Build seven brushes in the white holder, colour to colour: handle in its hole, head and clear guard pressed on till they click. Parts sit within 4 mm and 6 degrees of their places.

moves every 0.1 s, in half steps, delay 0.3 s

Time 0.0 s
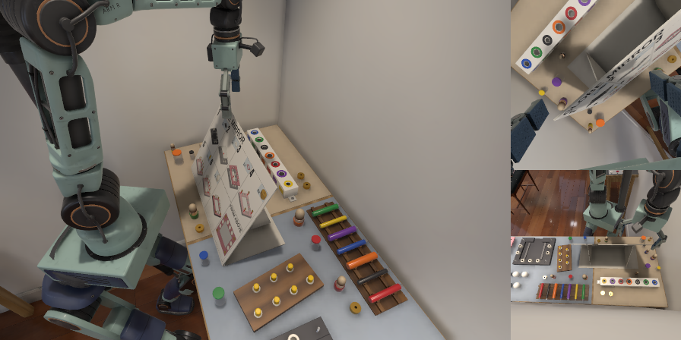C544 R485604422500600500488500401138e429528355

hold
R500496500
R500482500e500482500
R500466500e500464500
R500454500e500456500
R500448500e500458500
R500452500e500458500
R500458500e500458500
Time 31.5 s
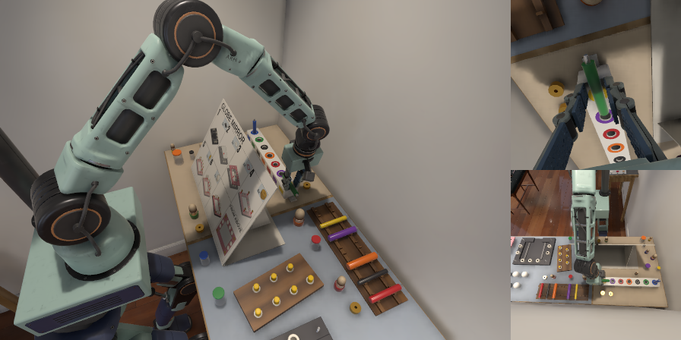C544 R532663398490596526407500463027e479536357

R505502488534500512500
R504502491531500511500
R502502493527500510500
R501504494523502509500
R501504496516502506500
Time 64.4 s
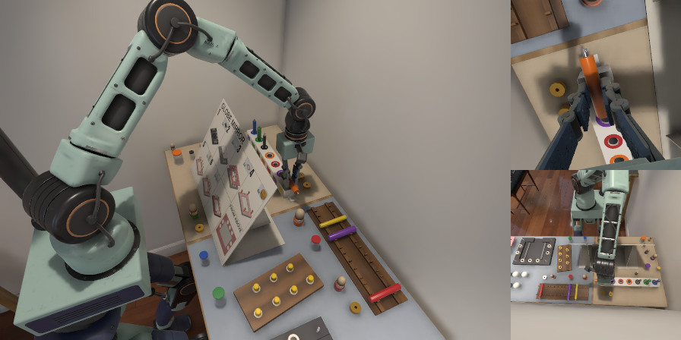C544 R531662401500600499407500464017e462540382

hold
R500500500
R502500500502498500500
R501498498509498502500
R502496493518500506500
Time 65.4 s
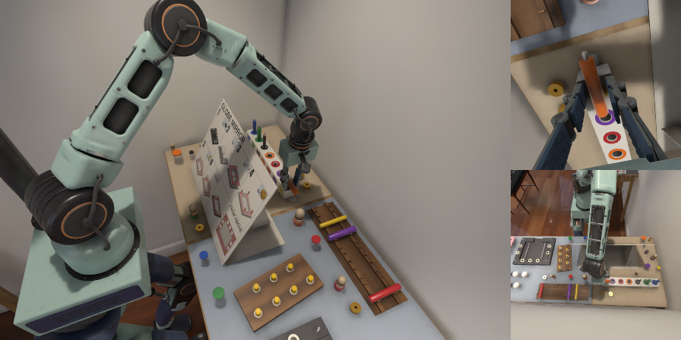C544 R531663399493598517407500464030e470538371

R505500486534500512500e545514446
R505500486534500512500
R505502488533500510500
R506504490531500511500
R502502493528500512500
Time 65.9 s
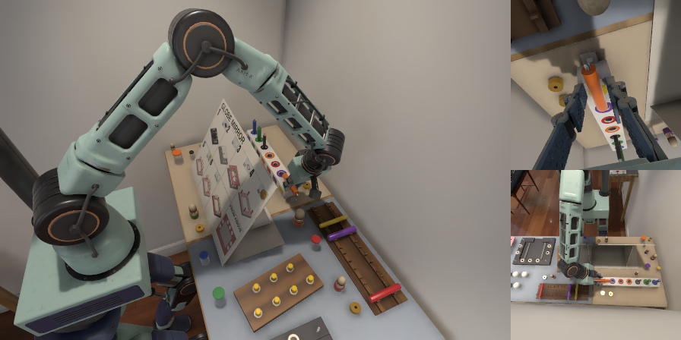C544 R532662395482586547407500464030e483540355

R501502496523500509500
R501502496515500504500
R500502498507500502500
hold
hold
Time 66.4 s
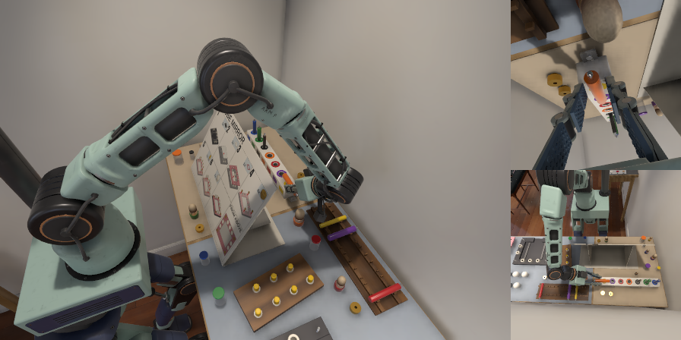C544 R533663393475571565407500464030e493547345

hold
R500500500500500500480
hold
hold
hold
hold
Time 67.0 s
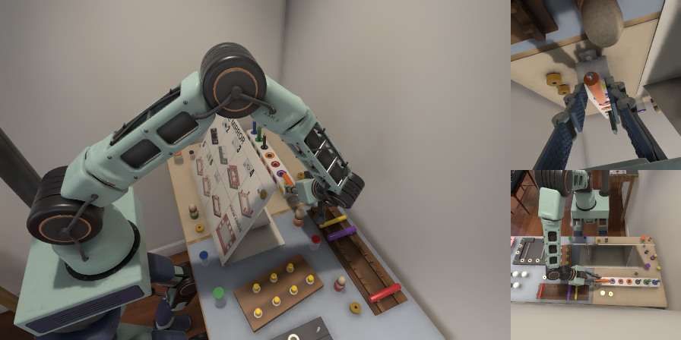C544 R533663393474571566407500464018e493547344

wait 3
R500492502501498498500
R499482506505494495500
R496472515511484487500
R490470525517472477500
R486470534525462467500
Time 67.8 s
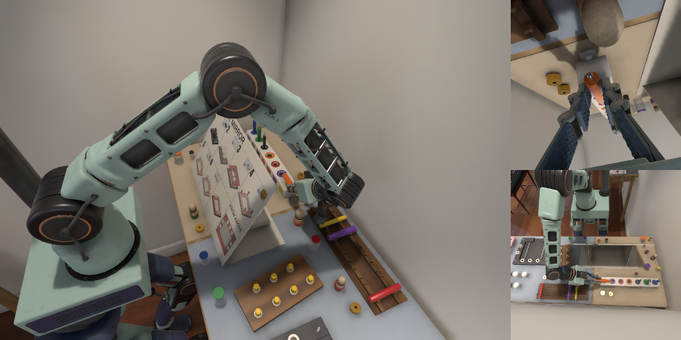C544 R533662394475570566407502463018e492546344

R483470541534454461500
R484472545534452455500
R485472547534452453500
R482472545535454450500
R482474545535456448500
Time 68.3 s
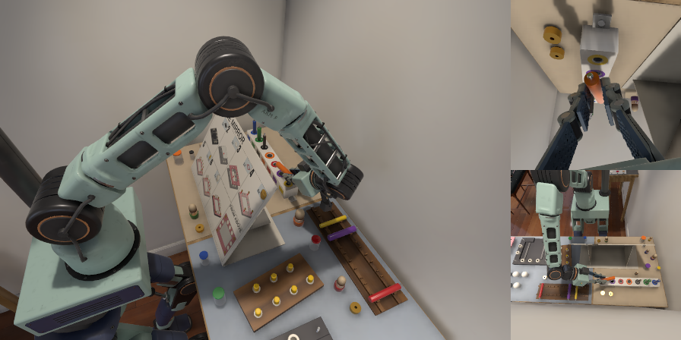C544 R530653402470562573429537440018e492545341

R482474545532456445500
R482474545529458442500
R482474545529458442500
R482474545527458440500e490488509
R484474545524458439500
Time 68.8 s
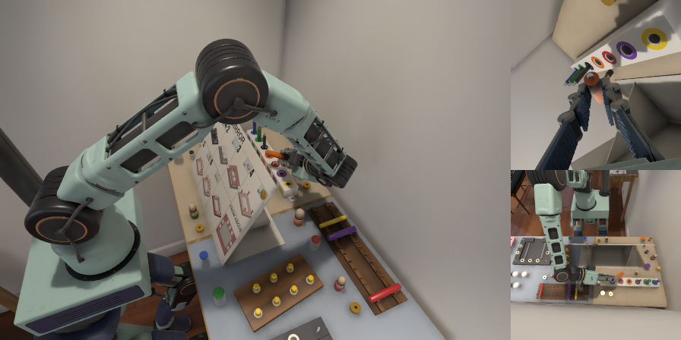C544 R525646415466554577487579440018e492544338

R482474545522460439500
R486474543520460438500
R485478541516458437500
R486488536514456437500
R489500529512456438500
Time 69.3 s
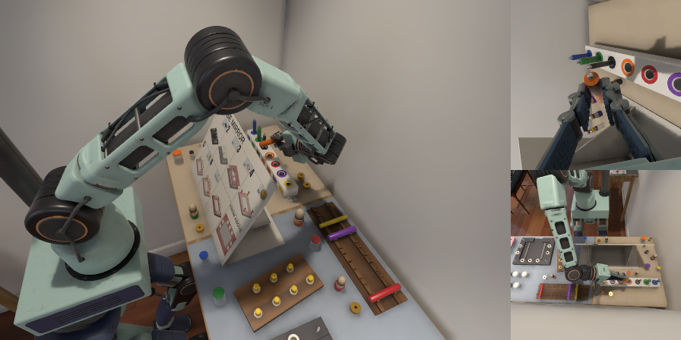C544 R519638429466555576559575472018e489540340

R494518518512456439500
R498534509510456440500
R500542502507460445500
R500540500505464452500
R500530498502472465500
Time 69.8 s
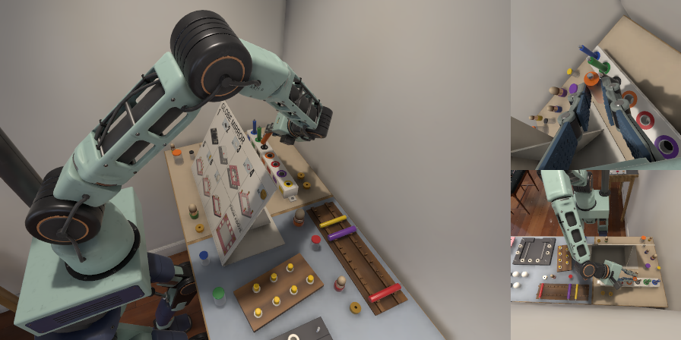C544 R517639436470564571594534510018e487539342

R500518500501482479500
R500506500502492489500
hold
hold
R500500500498500500500
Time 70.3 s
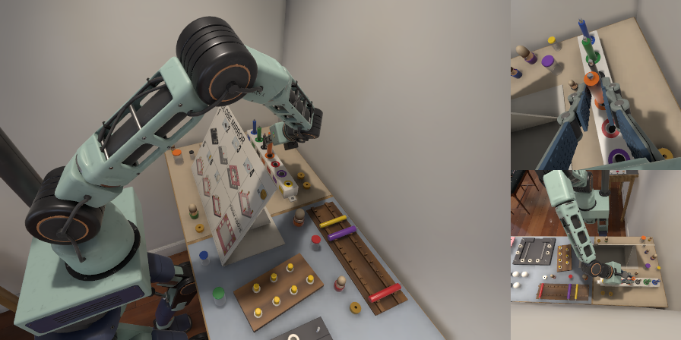C544 R517648436474570566593500536018e488540342

hold
hold
R500500500
R500506500
R500510502
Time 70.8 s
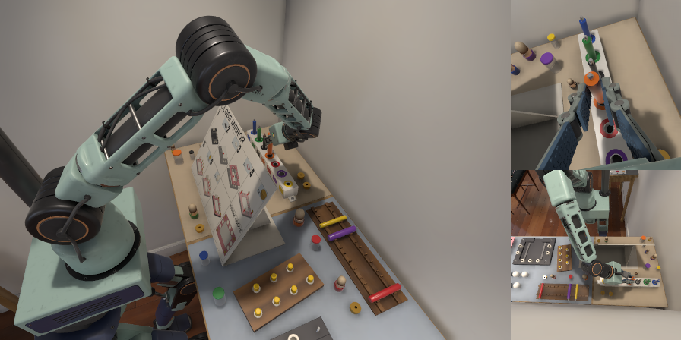C544 R517647436475571566593500536018e488540343

R502510501
R500510500
R500512500
R500512500
R500512500
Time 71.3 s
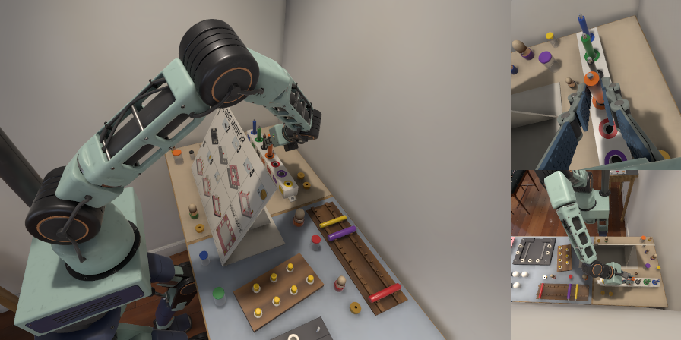C544 R517650436475571566593500536018e489541343

R500510500
R500510500
R500512500
R500512500
R500510500
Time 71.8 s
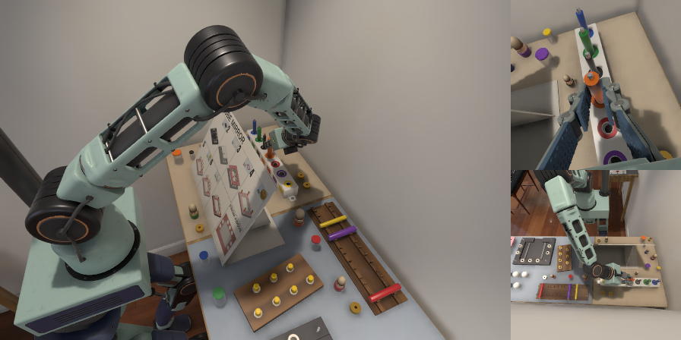C544 R517653436475571566593500536018e491543343

R500510500e503506505
R500512500e503506505
R500512500e505506503
R500510500e504508501
R500510500e504508501
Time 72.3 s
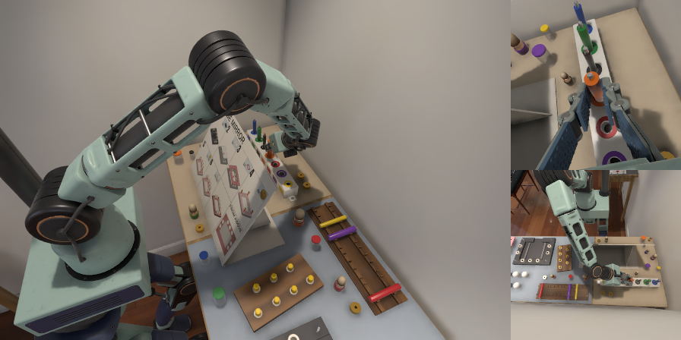C544 R517656436475571566593500536018e492545344

R500510500e504508501
R500508500e504504501
Re502502501
hold
hold
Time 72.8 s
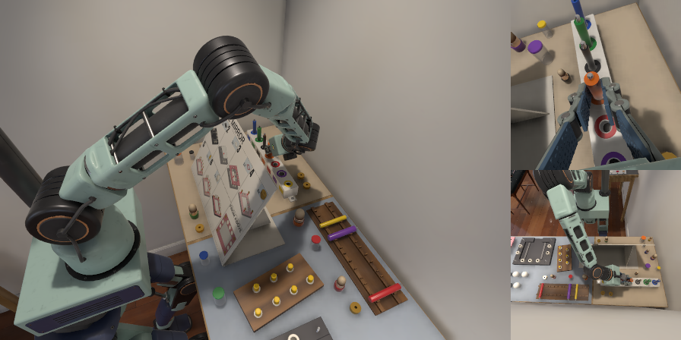C544 R517659436475571566593500536018e493547344

R500500500500500500512
hold
hold
hold
hold
R501494496
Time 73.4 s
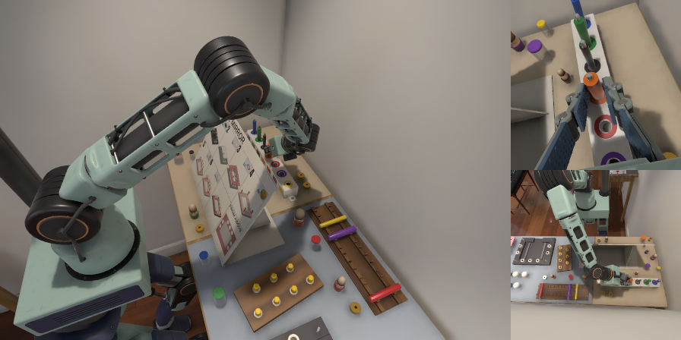C544 R517659436475571566593500536030e493547344

R504486491
R509474477500502502500
R516466463501504506500
R524468447502510510500
R532478437504516516500
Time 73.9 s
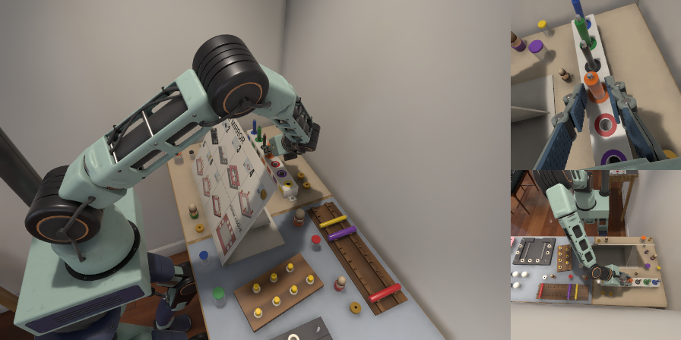C544 R518656433475571566594500535030e492545342

R536490428505520521500
R541498422504524526500
R542502420503526528500
R542502418501524529500e510516465
R544500417498522527500e509514471
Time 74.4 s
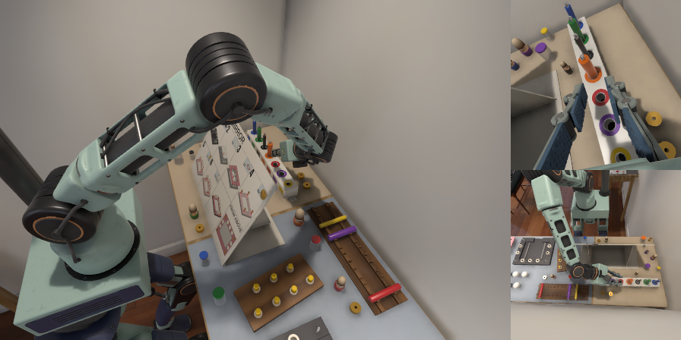C544 R526650418475565572597513523030e493543330

R543502415496522528500e509514471
R545502413492524527500
R546502411490524525500
R546502411487522524500
R546504411483520523500
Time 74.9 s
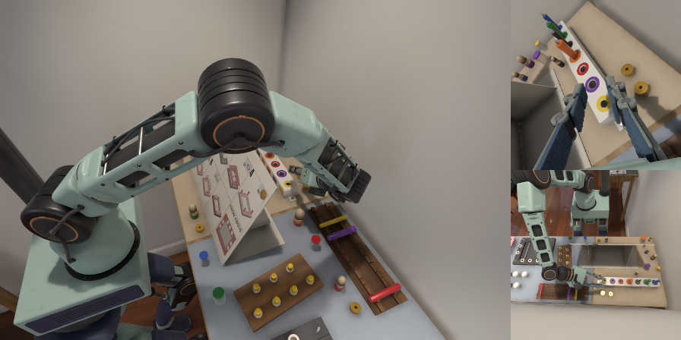C544 R538651395476560576592538499030e496547321

R546502411480522521500
R546502411478522518500
R547504413475520514500
R544504417472518513500
R540504420469520509500
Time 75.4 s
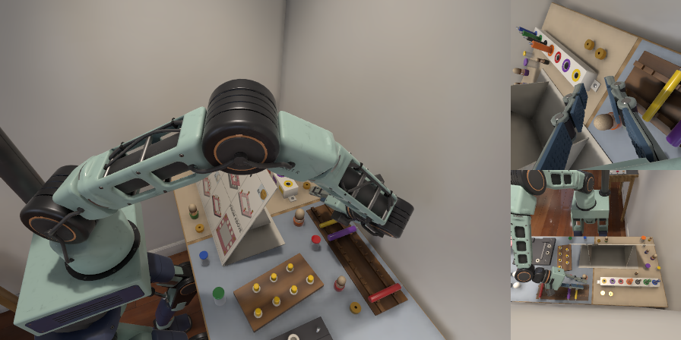C544 R552651370478567571579555473030e498551317

R540502420469520507500
R539500423468520506500
R539502425468520504500
R536504429469518499500e503504522
R536504429469518499500
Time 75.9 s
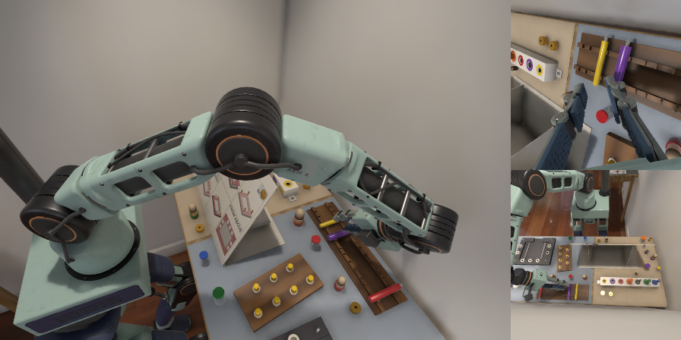C544 R564652347483582554566551444030e499553318

R535502434468520497500
R535502432467520498500
R532502437468518495500
R531506439468520495500
R525512451472520494500
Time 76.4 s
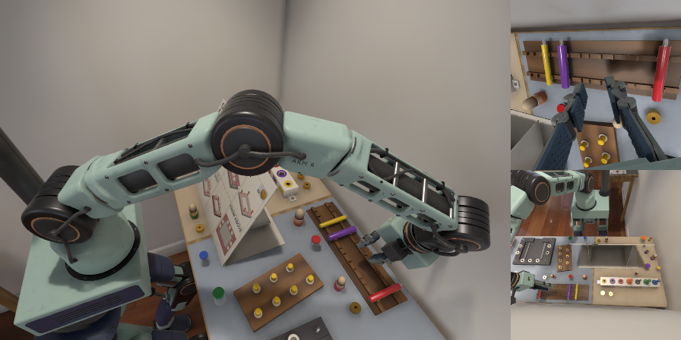C544 R574653328491595530553530421030e500555323

R520520462474518494500
R511520477478512495500
R506518490487508497500
R501512498493504498500
hold
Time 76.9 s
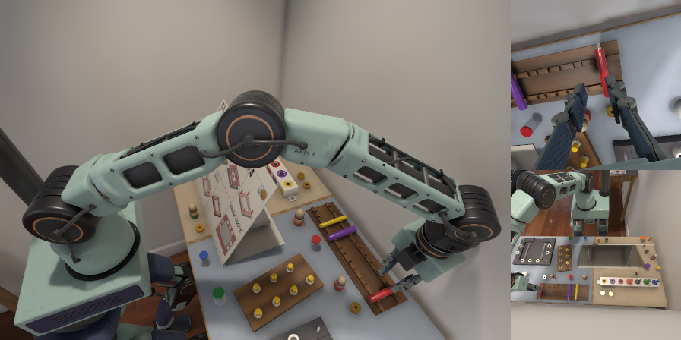C544 R581656314498600505539505408030e501557329

hold
R500500500
hold
R498506500
R498516500
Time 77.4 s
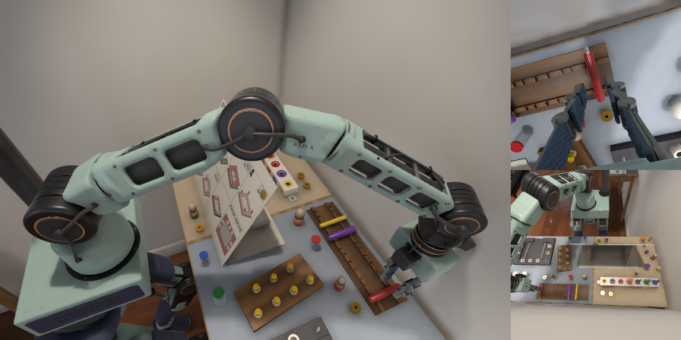C544 R582658313500600500537500407030e501557331

R498530500
R496544501
R496544501
R500536500498502500500
R500526500
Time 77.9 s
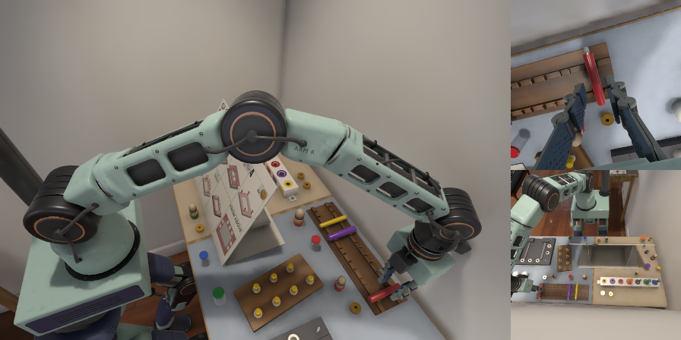C544 R581664314500600500537500407030e502560331

R500514500500500500500
R500506500
hold
hold
R500498500500500500478
